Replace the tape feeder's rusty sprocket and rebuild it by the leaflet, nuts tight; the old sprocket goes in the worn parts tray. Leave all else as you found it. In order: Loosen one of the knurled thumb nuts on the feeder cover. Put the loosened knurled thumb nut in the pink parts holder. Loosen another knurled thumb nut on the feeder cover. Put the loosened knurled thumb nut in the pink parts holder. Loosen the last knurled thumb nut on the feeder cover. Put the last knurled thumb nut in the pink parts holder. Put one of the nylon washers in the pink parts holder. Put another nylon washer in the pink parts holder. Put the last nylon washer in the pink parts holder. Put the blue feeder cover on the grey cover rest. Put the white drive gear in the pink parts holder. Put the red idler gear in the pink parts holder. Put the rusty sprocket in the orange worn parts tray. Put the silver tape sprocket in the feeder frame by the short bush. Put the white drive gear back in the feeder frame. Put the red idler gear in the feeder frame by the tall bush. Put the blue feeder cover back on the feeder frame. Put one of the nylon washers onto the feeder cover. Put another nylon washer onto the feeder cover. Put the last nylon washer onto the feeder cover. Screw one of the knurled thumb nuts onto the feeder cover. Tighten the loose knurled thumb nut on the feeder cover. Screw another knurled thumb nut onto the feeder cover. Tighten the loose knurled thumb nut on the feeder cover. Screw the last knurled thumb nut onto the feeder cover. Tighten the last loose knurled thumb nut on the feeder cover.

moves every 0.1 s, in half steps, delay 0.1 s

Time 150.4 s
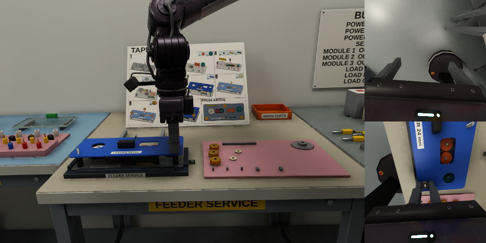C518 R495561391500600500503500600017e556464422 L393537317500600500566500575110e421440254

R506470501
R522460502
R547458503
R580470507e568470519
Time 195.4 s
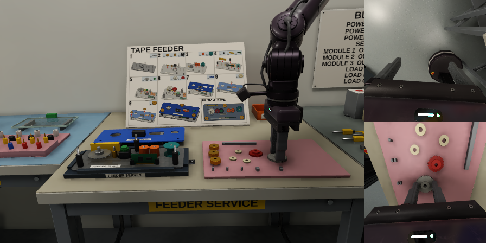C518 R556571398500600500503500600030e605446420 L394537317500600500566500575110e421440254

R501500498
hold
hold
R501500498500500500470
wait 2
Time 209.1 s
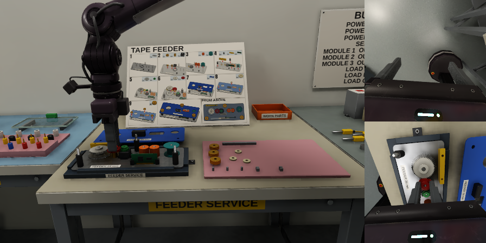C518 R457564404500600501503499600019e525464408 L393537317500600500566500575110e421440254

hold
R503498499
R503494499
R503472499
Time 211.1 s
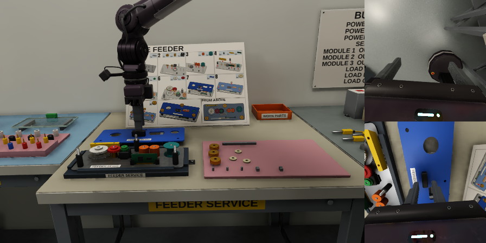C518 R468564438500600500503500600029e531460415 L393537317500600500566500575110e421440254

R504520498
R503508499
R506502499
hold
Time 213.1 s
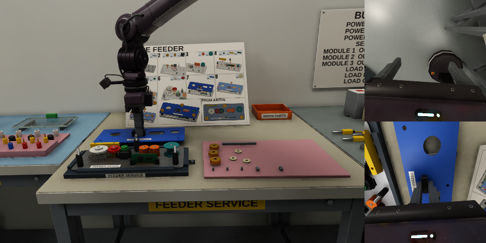C518 R468567437500600500503500600013e529462412 L393538317500600500566500575110e421440254

R504412460
R504428425
R501464392
R500494375
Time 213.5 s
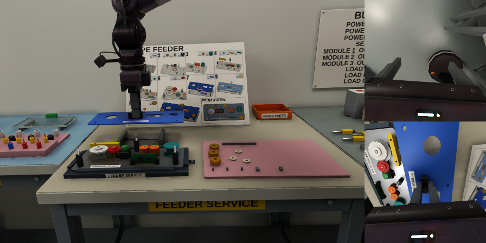C518 R468551429500600501503499600013e537456420 L393537317500600500566500575110e421440254

R496502373
R500510394
R501522430
R503524464
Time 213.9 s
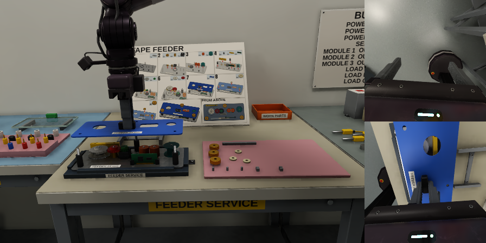C518 R467551403500600501503499600013e536461417 L393537317500600500566500575110e421440254

hold
R503500499499500502500
hold
hold
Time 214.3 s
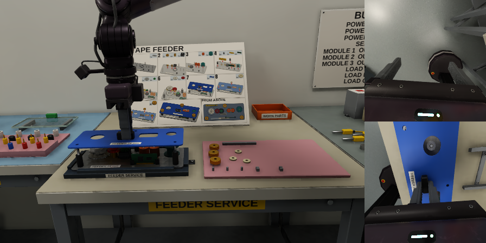C518 R467555399500600500503500600013e535463416 L393537317500600500566500575110e421440254

R503506499
R503514499
R502516501
R502514501
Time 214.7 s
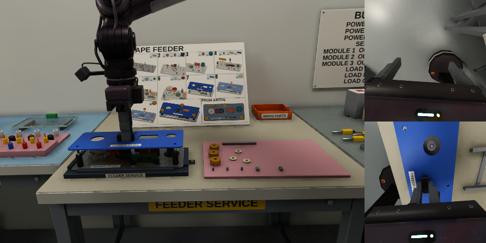C518 R467556398500600500503500600013e535464415 L393537317500600500566500575110e421440254

R504516500
R504514500e490500494
R503508499
R503500499
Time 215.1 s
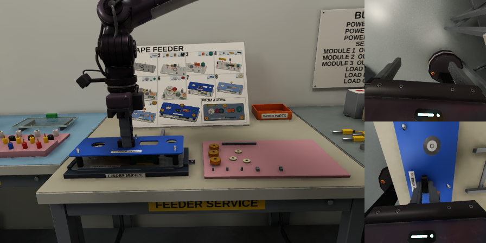C518 R467560399500600500503500600013e535464414 L393537317500600500566500575110e421440254

hold
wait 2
R503498499500500500515
hold
hold
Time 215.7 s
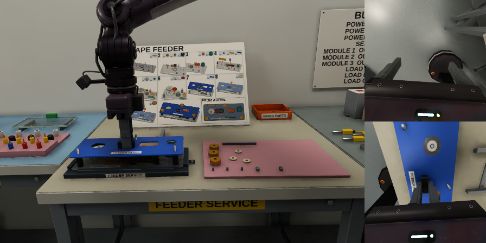C518 R467560399500600500503500600013e534464414 L393537317500600500566500575110e421440254

hold
R504496500
R507474500
R516452501
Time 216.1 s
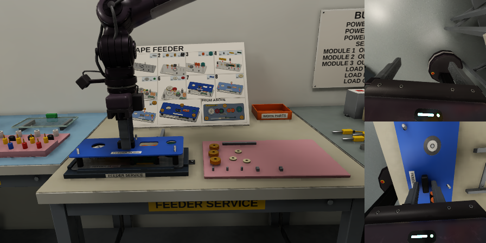C518 R467559398500600500503500600028e534464414 L393537317500600500566500575110e421440254

R553456502e542478535
R596472501e572472547
R619486501e591478542
R624496501e599488531
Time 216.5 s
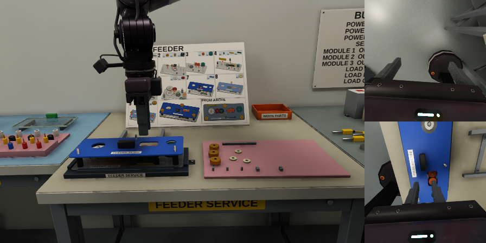C518 R481551399500600500503500600028e544460421 L393537317500600500566500575110e421440254

R622502500e601488523
R620500499
R620502499
R618510500
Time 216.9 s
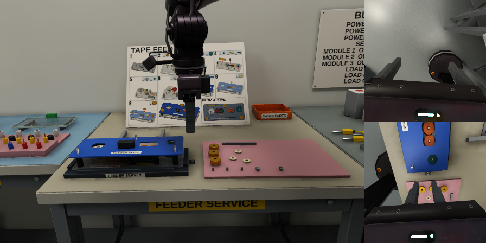C518 R507551399500600500503500600028e568456427 L394537317500600500566500575110e421440254

R605532502
R587554500
R554558500
R523550500
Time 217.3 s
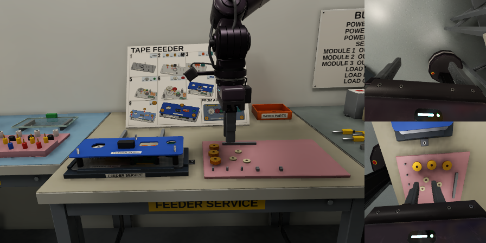C518 R529560399500600500503500600028e587453425 L394537317500600500566500575110e421440254

R506528499
R501508498
hold
hold
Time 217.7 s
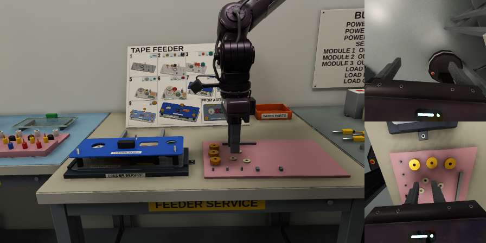C518 R529565399500600500503500600028e588454424 L393537317500600500566500575110e421440255

R503516499
R503532499
R501530498
R498520499
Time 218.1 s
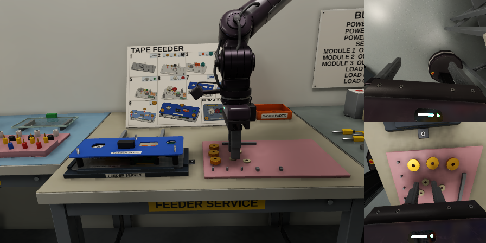C518 R530570399500600500503500600028e587456424 L394537317500600500566500575110e421440254

R501510498
hold
hold
R503500499500500500472
hold
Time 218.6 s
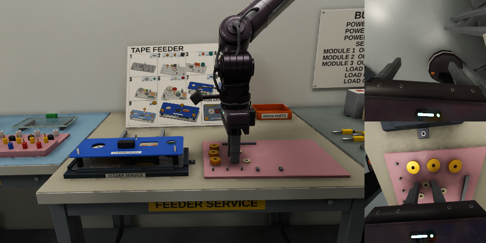C518 R530572399500600500503500600028e586458424 L394537317500600500566500575110e421440254

hold
hold
hold
hold
R501494498
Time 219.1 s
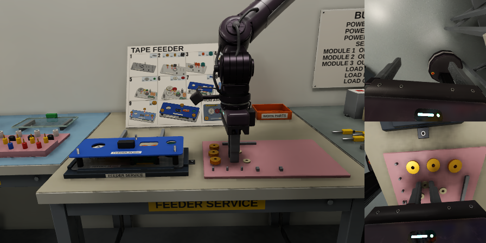C518 R530572399500600500503500600017e586458424 L393537317500600500566500575110e421440254

R500472500
R496446500
R478422498
R451414496
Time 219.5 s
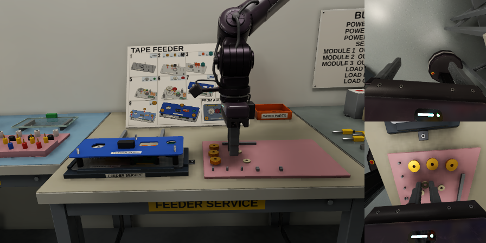C518 R529566399500600500503500600017e588455424 L393537317500600500566500575110e421440254

R422436494
R395464491
R381484490e384526501
R380496492e382522493
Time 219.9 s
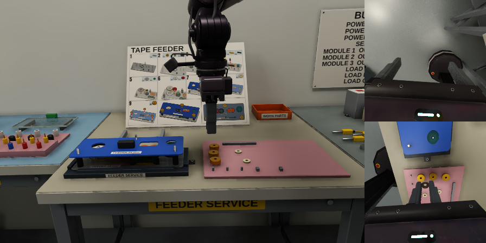C518 R513552398500600500503500600017e576456426 L394537317500600500566500575110e421440254

R383500491e386518483
R384498489e384504478
R384496489e383490472
R383496491e388490461
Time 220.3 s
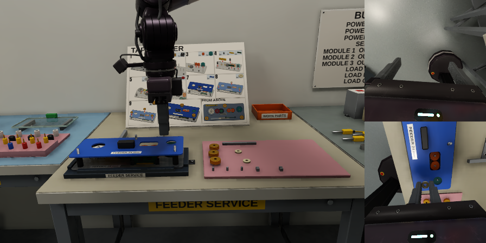C518 R486552396501600500503500600017e550459423 L393537317500600500566500575110e421440254

R383498491
R383498491
R385498492
R394498493e399482412
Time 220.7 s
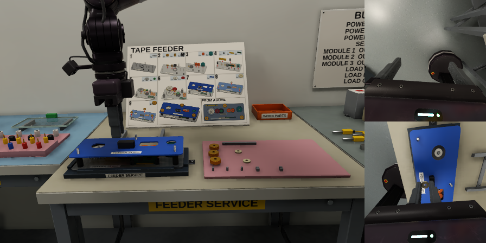C518 R459552394501600500503500600017e526458412 L393537317500600500566500575110e421440254

R418498496e416480415
R444498499e439486424
R474498500e467492451
Re487498475
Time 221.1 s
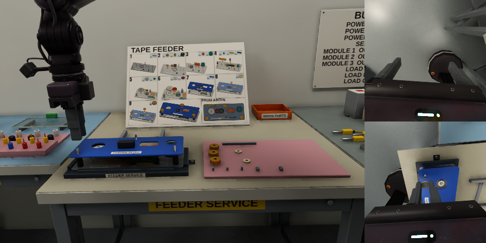C518 R440552393501600500503500600017e508454396 L393538316500600500566500575110e421440254

hold
hold
hold
hold
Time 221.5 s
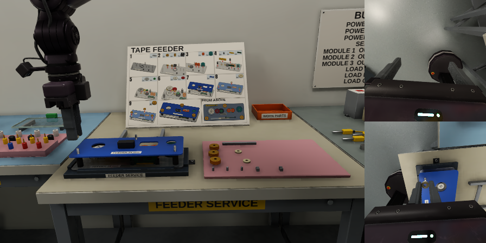C518 R438552393500600500503500600017e507454394 L393537317500600500566500575110e421440254

R506510499
R509522501
R509522501
R507516500
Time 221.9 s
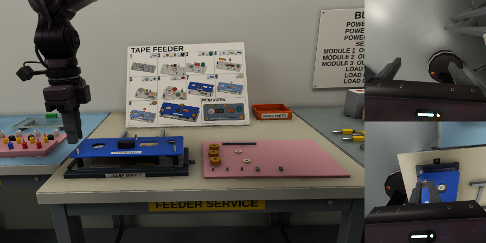C518 R439554393501600500503500600017e507455392 L393538317500600500566500575110e421440254

R506510499
R506506499
R507504500
R507504500
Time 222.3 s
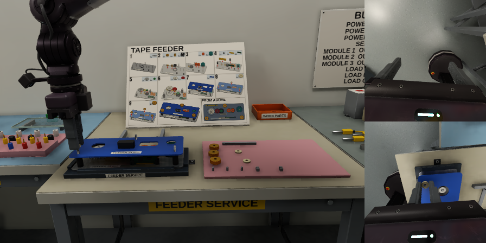C518 R439557393500600500503500600017e506457389 L393537317500600500566500575110e421440254

R507506500
R506510499
R506514499
R506510499
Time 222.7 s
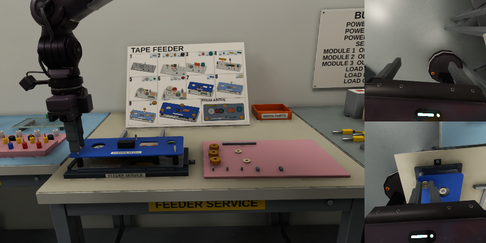C518 R439559393500600500503500600017e505458387 L394537317500600500566500575110e421440254

R506504499
hold
hold
hold
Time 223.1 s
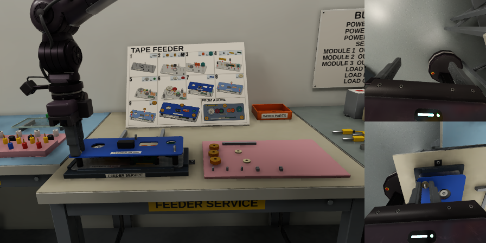C518 R439561393501600500503500600017e504458384 L393537317500600500566500575110e421440254

R507496500501500503512
hold
hold
hold
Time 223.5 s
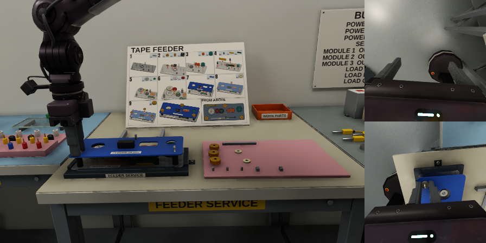C518 R439561393500600500503500600017e506459387 L393537317500600500566500575110e421440254

hold
hold
R510494499
R514472500
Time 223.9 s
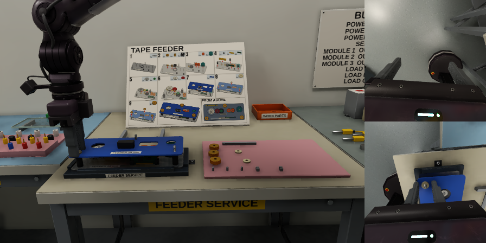C518 R438561393499600500503500600029e506459387 L393537317500600500566500575110e421440254

R524450503498500499500
R553454509
R581470510
R599482514500500500500
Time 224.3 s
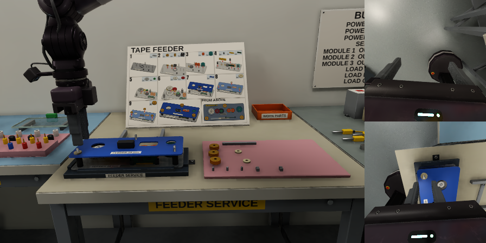C518 R441554394500600500503500600029e513457400 L393538317500600500566500575110e421440254

R614490517
R625498519
R625498519
R628500518
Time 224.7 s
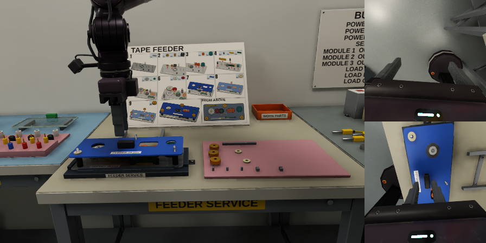C518 R467551398500600500503500600029e535458418 L393537317500600500566500575110e421440254

R628500518e608486539
R627500520
R627500520
R628502521
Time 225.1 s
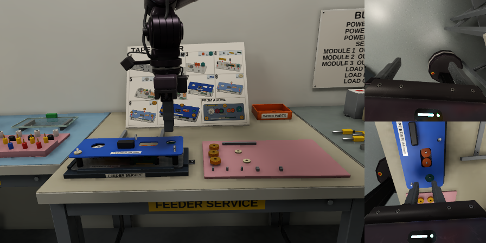C518 R495551402499600500503500600029e560456427 L393537317500600500566500575110e421440254

R628502521
R622512519
R609536518
R588554514
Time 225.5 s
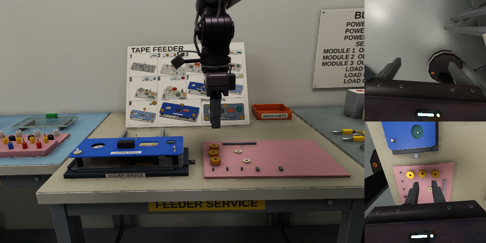C518 R523553407500600500503500600029e586449427 L394537317500600500566500575110e421440254

R551560508
R520548503
R503524499
hold
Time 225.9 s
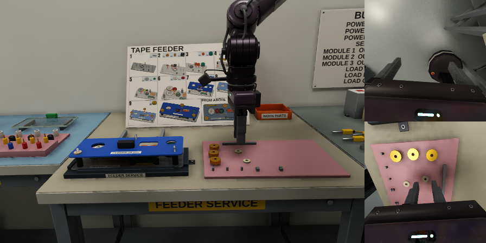C518 R535564409500600500503500600029e593449424 L394537317500600500566500575110e421440254

hold
R504498498
R504506498
R501522498
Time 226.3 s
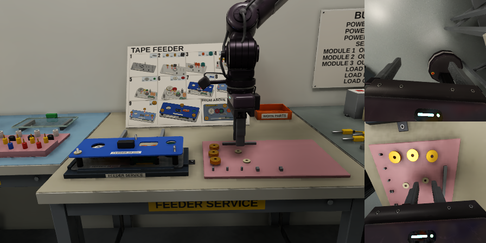C518 R535565409500600500503500600029e593450424 L393537317500600500566500575110e421440254

R498530499
R500526500
R501518498
hold
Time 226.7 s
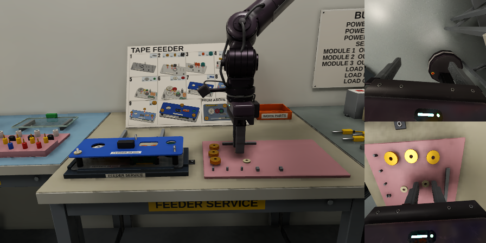C518 R535570409500600500503500600029e591453424 L393537317500600500566500575110e421440254

hold
R503498499
hold
hold
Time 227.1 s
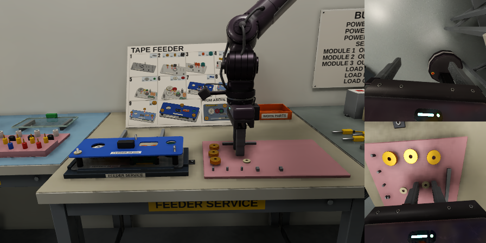C518 R535572409500600500503500600029e591453424 L394537317500600500566500575110e421440254

hold
R500500500
R498500499
hold
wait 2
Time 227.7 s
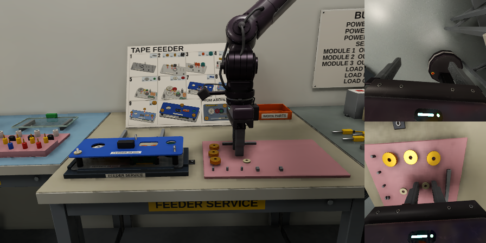C518 R534572409500600500503500600029e591453424 L393537317500600500566500575110e421440254

R503500499500500500472
hold
hold
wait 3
R501488498
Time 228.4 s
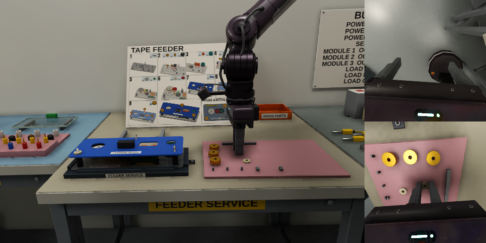C518 R534572409500600500503500600017e591453424 L393537317500600500566500575110e421440254

R500464500
R490438501
R467418501
R441418501
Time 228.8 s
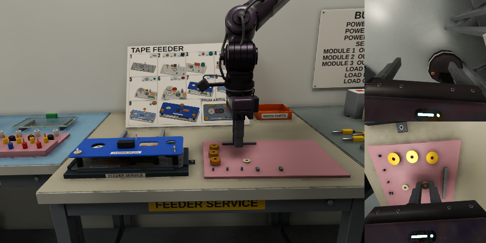C518 R533564409500600500503500600017e593450424 L394537317500600500566500575110e421440254

R411444504
R386472505e398524517
R379490505e383526510
R379496505e385526499
